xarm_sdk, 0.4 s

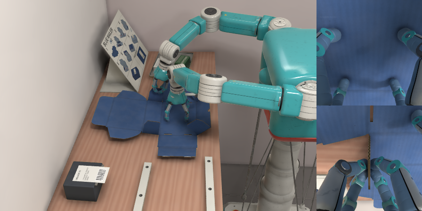R 577 -153 958, 26 1 -96, 68 71 19, 4, tips 0 -9 123, 9 0 123, 0 9 123, -9 0 124. L 484 -44 905, 1 -1 -100, -72 70 -1, 100, tips 0 57 123, 57 0 123, 0 -57 123, -57 0 123. Base. Camera 411 1330 1928, 9 -81 -58, -100 -8 -4
right.set_servo_cartesian([576.5, -153.4, 958.5, 168.9, 10.6, 134.2])
right.set_gripper_position(28)
right.move_thumb(0.0, -8.7, 123.3)
right.move_index(9.0, 0.0, 123.0)
right.move_middle(0.0, 8.9, 123.3)
right.move_ring(-8.7, 0.0, 123.7)
left.set_servo_cartesian([484.1, -44.4, 904.7, -179.4, -0.2, -134.3])
left.set_gripper_position(677)
left.move_thumb(0.0, 57.3, 123.2)
left.move_index(57.0, 0.0, 123.4)
left.move_middle(0.0, -56.6, 123.2)
left.move_ring(-56.9, 0.0, 123.0)
base.move(0.0, 0.0, 0.0)

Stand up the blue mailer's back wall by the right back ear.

right.set_servo_cartesian([536.8, -151.2, 960.3, 165.8, 13.9, 133.4])
right.set_gripper_position(0)
right.move_thumb(0.0, 3.2, 116.1)
right.move_index(-4.5, 0.0, 113.8)
right.move_middle(0.0, -8.0, 113.2)
right.move_ring(8.4, 0.0, 112.4)
left.set_servo_cartesian([481.4, -43.6, 893.7, -179.8, 0.1, -134.8])
left.set_gripper_position(669)
left.move_thumb(0.0, 56.5, 123.2)
left.move_index(55.3, 0.0, 124.7)
left.move_middle(0.0, -56.6, 122.7)
left.move_ring(-51.8, 0.0, 124.8)
